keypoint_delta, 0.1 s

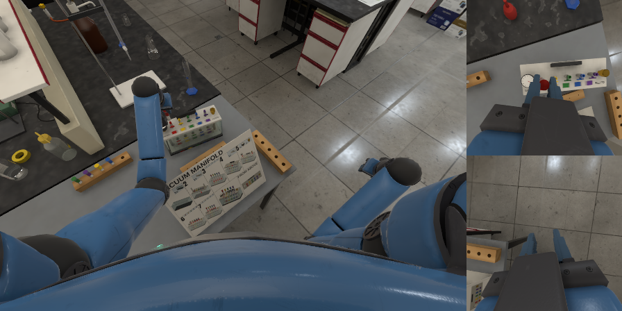R 507 660 295, 28 88 39, 81 0 -58, 36. L -287 622 560, -8 90 43, 98 0 18, 19. Base. Camera 885, 0 88 48, 100 0 0

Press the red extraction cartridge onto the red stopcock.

R500500500 L499502499482499498520499505 B500500500
